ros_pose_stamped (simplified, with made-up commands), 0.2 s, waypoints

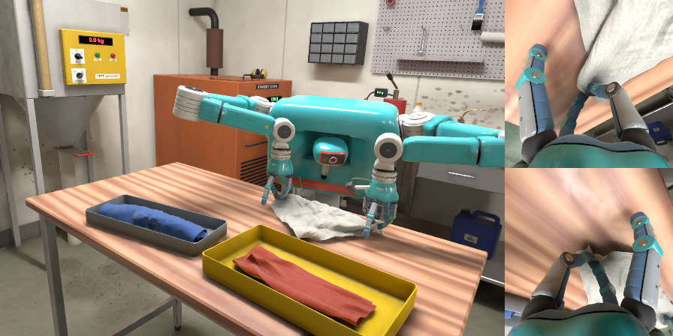R 252 -109 38, 2 0 -100, 26 97 1, 0, tips 0 -3 122, 75 0 122, 0 6 123, -76 0 122. L 329 201 39, 1 0 -100, -25 -97 0, 0, tips 0 6 122, 75 0 122, 0 -7 121, -76 0 121. Base. Camera 1304 235 450, -89 -37 -28, -39 92 4
right_pose: {position: {x: 0.2518, y: -0.1089, z: 0.0378}, orientation: {x: 0.130, y: 0.992, z: 0.001, w: 0.009}}
right_gripper: {position: 0.0000}
right_thumb: {thumb_x: 0.0000, thumb_y: -0.0033, thumb_z: 0.1222}
right_index: {index_x: 0.0754, index_y: 0.0000, index_z: 0.1217}
right_middle: {middle_x: 0.0000, middle_y: 0.0058, middle_z: 0.1229}
right_ring: {ring_x: -0.0755, ring_y: 0.0000, ring_z: 0.1221}
left_pose: {position: {x: 0.3289, y: 0.2006, z: 0.0395}, orientation: {x: 0.992, y: -0.128, z: 0.003, w: 0.000}}
left_gripper: {position: 0.0000}
left_thumb: {thumb_x: 0.0000, thumb_y: 0.0056, thumb_z: 0.1216}
left_index: {index_x: 0.0755, index_y: 0.0000, index_z: 0.1218}
left_middle: {middle_x: 0.0000, middle_y: -0.0074, middle_z: 0.1212}
left_ring: {ring_x: -0.0755, ring_y: 0.0000, ring_z: 0.1214}
base: {forward: 0.0000, left: 0.0000, turn_left: 0.000}

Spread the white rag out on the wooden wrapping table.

right_pose: {position: {x: 0.2457, y: -0.1079, z: 0.0322}, orientation: {x: 0.129, y: 0.992, z: -0.001, w: 0.003}}
right_thumb: {thumb_x: 0.0000, thumb_y: 0.0185, thumb_z: 0.1053}
right_index: {index_x: 0.0751, index_y: 0.0000, index_z: 0.1218}
right_middle: {middle_x: 0.0000, middle_y: -0.0267, middle_z: 0.0944}
right_ring: {ring_x: -0.0754, ring_y: 0.0000, ring_z: 0.1221}
left_pose: {position: {x: 0.3233, y: 0.2018, z: 0.0331}, orientation: {x: 0.992, y: -0.129, z: 0.000, w: 0.001}}
left_gripper: {position: 0.0001}
left_thumb: {thumb_x: 0.0000, thumb_y: 0.0016, thumb_z: 0.1161}
left_index: {index_x: 0.0840, index_y: 0.0000, index_z: 0.1173}
left_middle: {middle_x: 0.0000, middle_y: 0.0021, middle_z: 0.1127}
left_ring: {ring_x: -0.0835, ring_y: 0.0000, ring_z: 0.1174}
